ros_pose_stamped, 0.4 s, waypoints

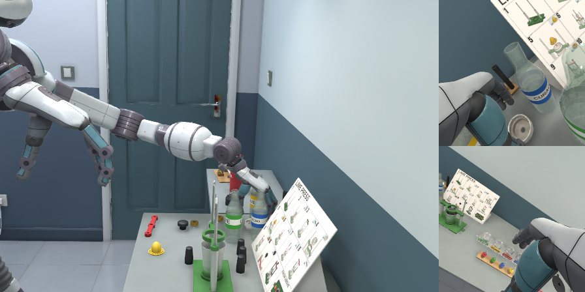R 433 -542 445, 0 0 -100, 100 0 0, 119, tips 21 -14 152, 30 130 154, 6 130 155. L 902 186 66, 0 0 -100, -97 25 0, 76, tips 21 -10 153, 30 -106 155, 6 -106 155. Base. Camera 658 -1318 702, 7 97 -25, 100 -6 4
right_pose: {position: {x: 0.4325, y: -0.5422, z: 0.4450}, orientation: {x: 0.707, y: 0.707, z: 0.000, w: 0.000}}
right_gripper: {position: 0.1190}
right_thumb: {thumb_x: 0.0213, thumb_y: -0.0135, thumb_z: 0.1519}
right_index: {index_x: 0.0300, index_y: 0.1296, index_z: 0.1536}
right_middle: {middle_x: 0.0057, middle_y: 0.1302, middle_z: 0.1545}
left_pose: {position: {x: 0.9019, y: 0.1860, z: 0.0660}, orientation: {x: -0.611, y: 0.792, z: 0.000, w: 0.001}}
left_gripper: {position: 0.0763}
left_thumb: {thumb_x: 0.0215, thumb_y: -0.0097, thumb_z: 0.1534}
left_index: {index_x: 0.0302, index_y: -0.1063, index_z: 0.1550}
left_middle: {middle_x: 0.0055, middle_y: -0.1065, middle_z: 0.1546}
base: {forward: 0.0000, left: 0.0000, turn_left: 0.000}

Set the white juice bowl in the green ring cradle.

right_pose: {position: {x: 0.4322, y: -0.5423, z: 0.4447}, orientation: {x: 0.707, y: 0.707, z: 0.000, w: 0.000}}
left_pose: {position: {x: 0.8997, y: 0.1853, z: 0.0444}, orientation: {x: -0.609, y: 0.793, z: 0.001, w: 0.000}}
left_thumb: {thumb_x: 0.0215, thumb_y: -0.0100, thumb_z: 0.1534}
left_index: {index_x: 0.0302, index_y: -0.1061, index_z: 0.1549}
left_middle: {middle_x: 0.0055, middle_y: -0.1045, middle_z: 0.1546}
base: {forward: 0.0001, left: 0.0000, turn_left: 0.000}
